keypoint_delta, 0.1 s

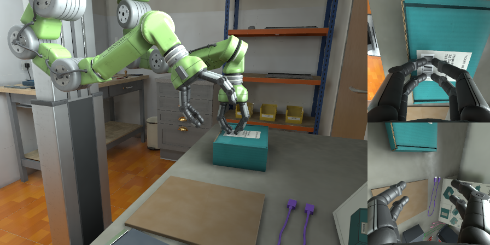R 79 146 647, 59 79 -19, 75 -62 -24, 89, tips 18 -52 147, 18 53 147, -18 53 147, -18 -53 147. L 167 254 838, 5 100 -2, 95 -6 -30, 8, tips 18 12 147, 18 -12 146, -18 -11 146, -18 12 146. Base. Camera 1189, 0 27 96, 100 -1 0

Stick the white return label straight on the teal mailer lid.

R501501499497502502504497500t500501500i500500500m500500500r500500500 L500493500504500500495500503t500500500i500499500m500499500r500499500
